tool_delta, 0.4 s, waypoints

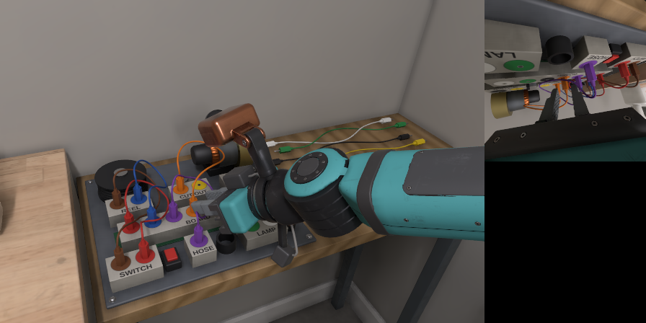R -38 399 456, -68 54 50, -59 0 -81, 23. Camera 461, 3 57 82, 100 -5 0

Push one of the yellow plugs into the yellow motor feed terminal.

R496492467505526505500
